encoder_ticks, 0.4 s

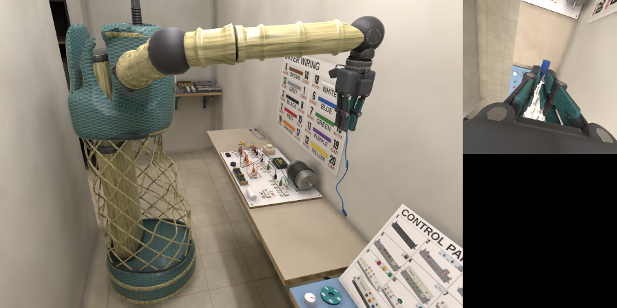R joints 125 61 58 70 106 95 -98, 789 -654 1313, 0 1 -100, 98 22 0, 11. Torso joints 798. Base. Camera 442 -1426 1589, 3 89 -45, 100 -2 3
3472,2743,2711,2845,3249,3130,938,11,798,0,0,2048

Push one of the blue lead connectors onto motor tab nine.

3461,2731,2711,2815,3248,3127,907,9,798,0,0,2048
